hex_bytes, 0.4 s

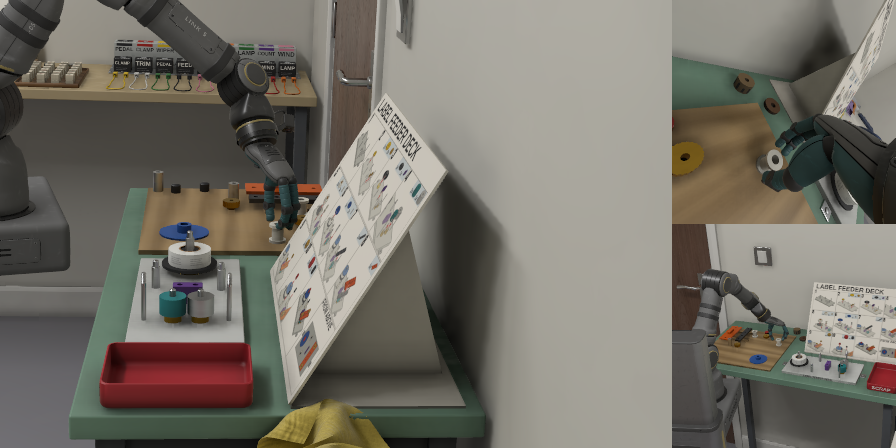R -64 496 1625, 0 100 -1, 51 0 -86, 32, tips 13 15 105, 20 61 106, 5 58 105. Base. Camera 541, 1 29 96, 100 -5 0

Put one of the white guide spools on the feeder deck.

80A807877800800800CAC80184E8018007978018007B3801800800800
